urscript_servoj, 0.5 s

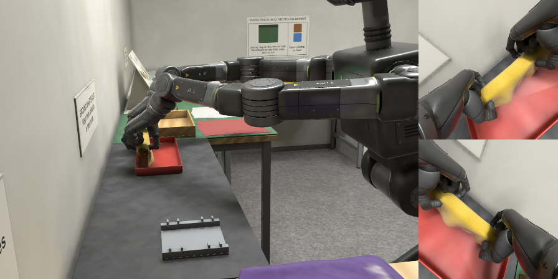R joints 98 44 -88 66 -89 53 -171, 690 -274 847, -4 14 -99, 96 26 0, 18, tips 18 23 107, 18 68 108, 6 45 63, -10 43 56, -22 42 51. L joints 96 -11 -83 40 60 -61 50, 683 -141 845, -2 -13 -99, -99 16 0, 18, tips 18 -24 107, 17 -69 107, 6 -45 63, -10 -43 56, -22 -42 51. Torso joints 178. Base. Camera 571 1098 1212, -7 -96 -26, -100 8 -3
servoj([1.7093, 0.7632, -1.5329, 1.1516, -1.5533, 0.9165, -2.9887]) # right
rq_move(206) # right
set_thumb([0.018, 0.023, 0.107]) # right
set_index([0.018, 0.068, 0.108]) # right
set_middle([0.006, 0.045, 0.063]) # right
set_ring([-0.010, 0.043, 0.056]) # right
set_little([-0.022, 0.042, 0.051]) # right
servoj([1.6802, -0.1940, -1.4496, 0.6988, 1.0532, -1.0584, 0.8693]) # left
rq_move(207) # left
set_thumb([0.018, -0.024, 0.107]) # left
set_index([0.017, -0.069, 0.107]) # left
set_middle([0.006, -0.045, 0.063]) # left
set_ring([-0.010, -0.043, 0.056]) # left
set_little([-0.022, -0.042, 0.051]) # left
set_torso([0.178])
set_base([0.000, 0.000, 0.0000])

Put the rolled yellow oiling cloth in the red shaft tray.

servoj([1.7078, 0.7627, -1.5319, 1.1484, -1.5508, 0.9168, -2.9972]) # right
rq_move(247) # right
set_thumb([0.017, 0.035, 0.102]) # right
set_index([0.020, 0.052, 0.102]) # right
set_ring([-0.011, 0.042, 0.056]) # right
set_little([-0.021, 0.041, 0.051]) # right
servoj([1.6786, -0.2034, -1.4491, 0.6902, 1.0509, -1.0543, 0.8676]) # left
rq_move(247) # left
set_thumb([0.018, -0.037, 0.102]) # left
set_index([0.019, -0.057, 0.103]) # left
set_middle([0.006, -0.046, 0.063]) # left
set_ring([-0.011, -0.043, 0.056]) # left
set_little([-0.021, -0.041, 0.051]) # left
set_base([0.000, 0.000, 0.0002])
